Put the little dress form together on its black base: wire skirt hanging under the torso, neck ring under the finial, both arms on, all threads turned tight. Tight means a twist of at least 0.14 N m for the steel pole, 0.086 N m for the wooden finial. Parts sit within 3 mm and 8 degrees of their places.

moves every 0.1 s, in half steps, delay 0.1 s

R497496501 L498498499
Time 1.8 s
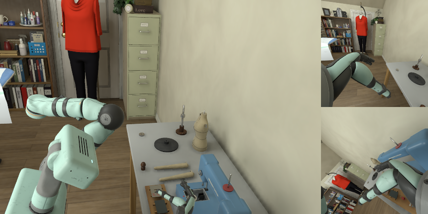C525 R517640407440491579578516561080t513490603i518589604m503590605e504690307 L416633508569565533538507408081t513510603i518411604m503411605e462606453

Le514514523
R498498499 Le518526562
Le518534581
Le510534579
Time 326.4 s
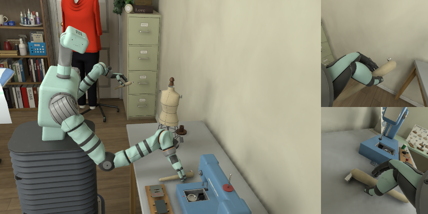C525 R537708504538592508521500402039t512513604i517566605m504565605e447692503 L446666688565564459447500416018t511478604i519447605m503447605e354690671

hold
Rm499500500 Li498511496
Rt500503500i500497500m499497500
Rt500505500i500495500m500495500
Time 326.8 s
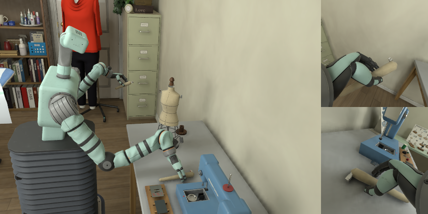C525 R537708504538592508521500402039t512514604i517565605m504566605e447692503 L446666688565564459447500416018t511478604i519447605m503447605e354690671

Ri500495500 Lt504482495i499512496
Rt500504500i500495500m500495500
Rt500504500i500495500m500495500
Ri500495500m500495500
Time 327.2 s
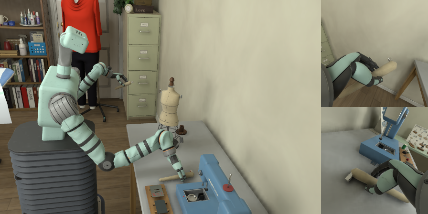C525 R537708504538592509521500402027t512519604i517559605m504560605e447692503 L446666688565564459447500416019t511478604i519447605m503447605e354690671

Rt500504500i500495500m500495500
Rt500504500i500495500m500495500
Rt500499500i500495500m500495500
Ri501500500m499495500
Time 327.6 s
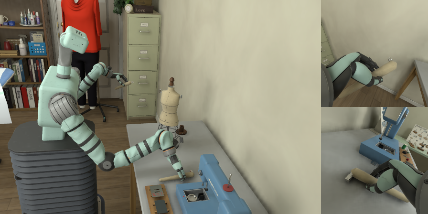C525 R537708504538592509521500402021t512521605i517554606m504555606e447692503 L446666688565564459447500416019t511478604i519447605m503447605e354690671

Rt501505499i500497499m500499499
Rt501514497i500494498m500499499 Lt505482495m500506498
Rt502520494i499489496m500497498
Ri499488496
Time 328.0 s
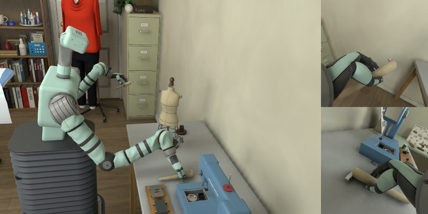C525 R537708504538592509521500402019t513522604i518554605m504554605e447692503 L446666688565564459447500416018t513478604i519447605m503447605e354690671

Rt501515496i499489497
Rt501512497i500491497
Rm500497499
hold
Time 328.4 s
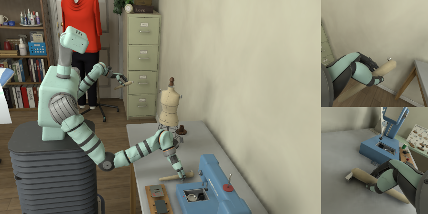C525 R537708504538592509521500402019t512522604i518553605m503554605e447692503 L446666688565564459447500416018t514478605i519447606m503448605e354690671

hold
R499474497e509494497 L498486479494506498500
R500448500501498498500 L501472458489514496500
R506432508504496493500 L502460442483520495500
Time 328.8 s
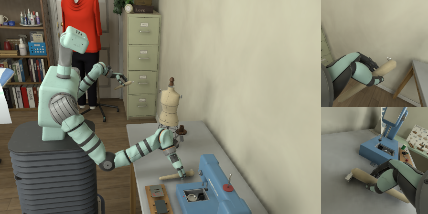C525 R538704504538592509521500402019t512522604i518553605m503554605e448692503 L446664685564562455444498417018t514478605i519447606m503448605e353690671

R512428521510492489500 L504454430477524493500
R522438530516488482500 L504450423475528492500e513480525
R528452538520486477500 L502448421475530492500e522484524
R529458541521484475500t501514496 L505448420475528492500t501481494i498513496m500504498e527486521
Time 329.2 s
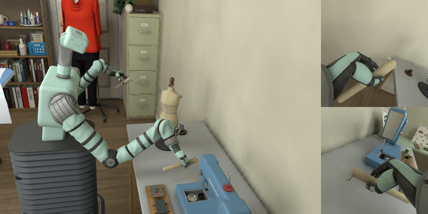C525 R542691510547586520529507404019t512522604i518553605m503554605e451689505 L447654670557550435429489430018t514478605i519447606m503448605e354685677

R529460541521484475500t501515496i499490497m500496499 L507450420475528492500e532488519
R529460541521484473500t502517495i499488496m500495498 L511454420475530492500e541494515
R529462541521482473500t502518495 L515458421475530492500e551500510
R525462540521482473500 L523462423473528491500e562508503
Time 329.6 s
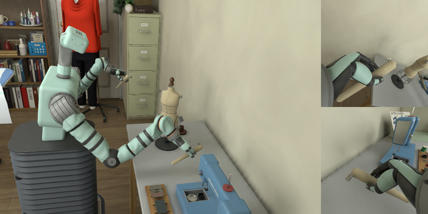C525 R550681521559569541544515411018t512523604i518553605m503554605e453687503 L450643649541531414414481452018t513478604i518447606m503447605e363682682

R519462538521484473500 L529468423473528491500e569514493
R515462538523484474500 L537476424475528492500e577520483
R509462537523482474500 L543480426475528492500e583524470
R505464535521482473500 L551486426475528492500e587530459
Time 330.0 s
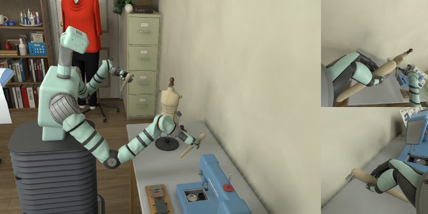C525 R554673529564552556556519419018t512523604i518553605m503554605e453687501 L456638635525515404406480472018t513478604i518446606m503447605e375685680

R501464536521484473500 L559492428475528492500e587532446
R497464535521484473500 L566498431475526492500e587530433
R493462534521482473500 L573504431475526492500e583528424
R488462532521482475500 L577508430475526492500e581520419
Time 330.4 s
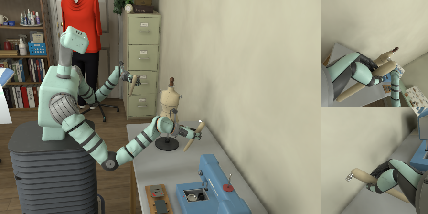C525 R554665538564529571569518430018t512523604i518553605m503554605e452688499 L469637620505495400402482496018t513478604i518446606m503447605e393691669

R485462533522484476500 L581510430475526492500e579512416
R483462534523484474500 L583512430475526494500e577502416
R481464534521482473500 L581512430475526494500e574490421
R478464531521482473500 L574510431477524493500e568476446
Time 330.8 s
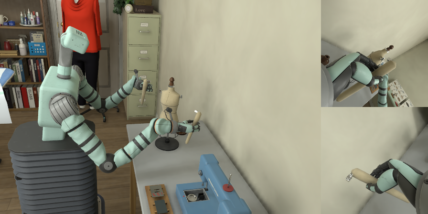C525 R551657546558505581580515442018t512523604i518553605m503554605e449690498 L487639605483477404403489520018t513478604i518446606m503447605e411694652

R476462530521484473500 L566510437481522494500e560466471
R473462533521484475500 L550508455487514496500e549470478
R472462535521482475500 L534504471490508497500e533476481
R471464531521484475500 L516500484494504498500e520486492
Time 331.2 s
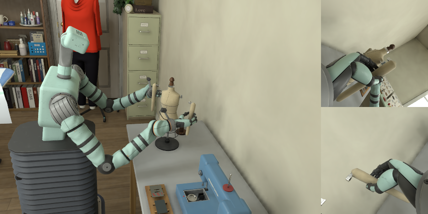C525 R546649553546482587589507454018t512523604i518553605m503554605e447691498 L499641594468466412407497536018t513478604i518446606m503447605e423688644

R475468526519486479500 L504498495
R481476521514490483500 Lt502482495i500514495
R487482515508494488500t502515496i500489497m501496499
R494490506504496495500t501512497i500491497m501497499
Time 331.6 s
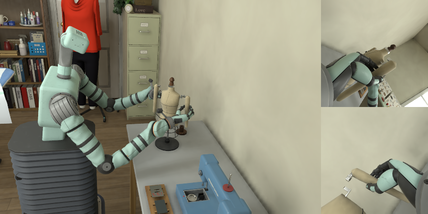C525 R541642558535466587593499463018t512523604i518553605m503554605e446692499 L501641593466464413407498537018t513478604i518447606m503447605e426686643

R496494501
Rm500497499
R497496501501500498500t502513497
hold
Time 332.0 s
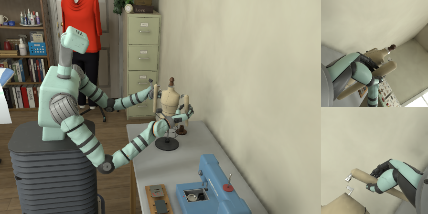C525 R540642559533464587593498464019t512522604i518553605m504554605e447692499 L501641593467464413407498536018t512478605i519447606m503447605e425686643

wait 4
R497496501 L497496501
hold
hold
hold
L497496489501502503500e504494506
L499496477500504506500e508490509
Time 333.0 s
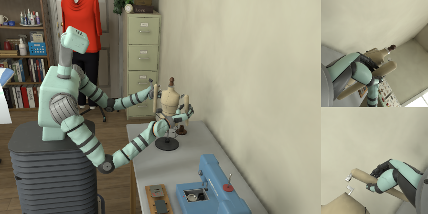C525 R540642559533464587593498464019t512522604i518553605m504554605e447692499 L501641593467464413407498536018t512478605i519447606m503447605e425686643

L500498473500504506500e510490503
L501500477501504504500
L498500487
L497498495
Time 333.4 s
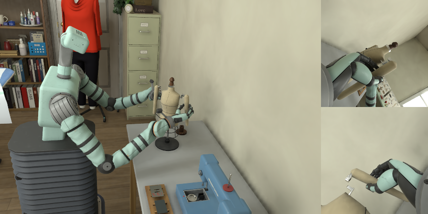C525 R540642559533464587593498464019t512522604i518553605m504554605e447692499 L501641588465463414408494539018t512478605i519447606m503447605e427685644

Rt503513497i499492498
hold
hold
hold
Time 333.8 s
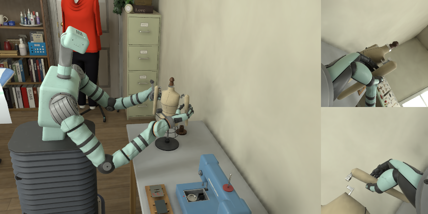C525 R540642559533464587593498464019t513522605i518554605m504554605e447692499 L502641587465463414408494540018t512478605i519447606m503447605e427685643

L499498497t504482495m501505498
hold
L498500499
hold
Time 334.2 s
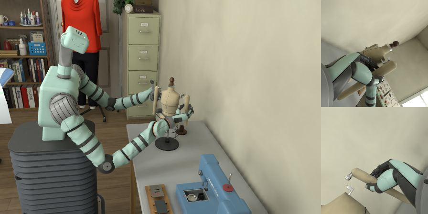C525 R540642559533464587593498464019t513523605i518554606m504554605e447692499 L502642587465463414408494540019t513478605i519447606m504447605e427685643

L498500499
hold
L496500501
hold
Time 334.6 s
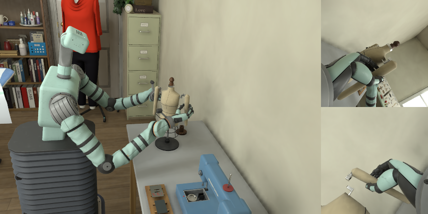C525 R540642559533464587593498464019t513523605i518554606m504554605e447692499 L502642587465463414408494540019t513478605i519447606m504448605e427685643

L498500499
hold
L500500500
L499500502
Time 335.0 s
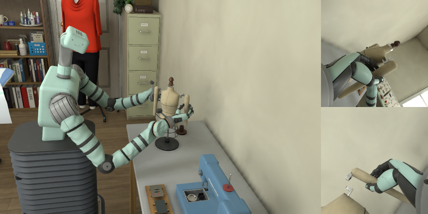C525 R540642559533464587593498464019t513523605i518554606m504554605e447692499 L502643587465463414408494540018t513478605i519447606m504447605e427685643

L497502501
L497504501
L498504499
Rt501513496i500490497 L498498499500500500500
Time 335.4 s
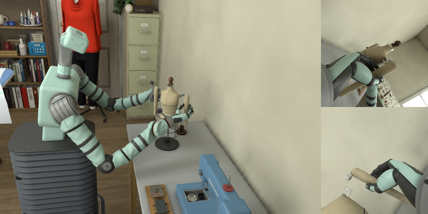C525 R540642559533464587593498464019t513523605i518554606m504554605e447692499 L502643587465463414408494540019t513478605i519448606m504447605e427685642

hold
L499498502
hold
L497498501
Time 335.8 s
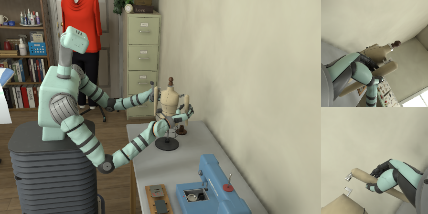C525 R540642559533464587593498464019t513523604i518554606m504554605e447692499 L502643587465463414408494540019t513478605i519448606m504447605e427685642

hold
hold
L497494501
L497488501
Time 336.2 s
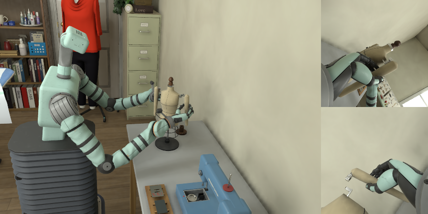C525 R540642559533464587593498464019t513523604i518554606m504554605e447692499 L502643587465463414408494540019t513478605i519447606m504447605e427685642

L498488499
L498492499
hold
hold
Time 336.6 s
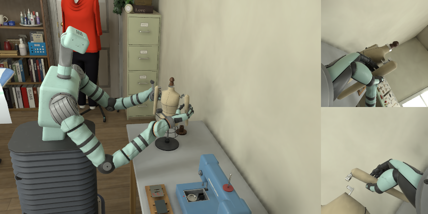C525 R540642559533464587593498464019t513523604i518554606m504554605e447692499 L502642587465463414408494540018t513478605i519447606m504448605e427685643

hold
L496496501506498502500
L496494501511494504500
L495492503515494505500t504481495i498514495
L495492503517494505500
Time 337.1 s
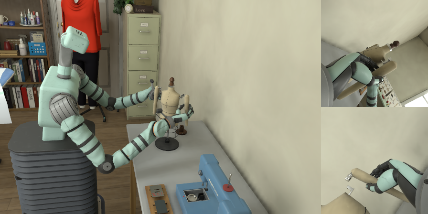C525 R541642559533464587593498464019t513523604i518554606m504554605e447692499 L502641587467466412408491537018t513478605i519447606m504448605e427684645

L496494501513496504500
L496494501510496503500
hold
hold
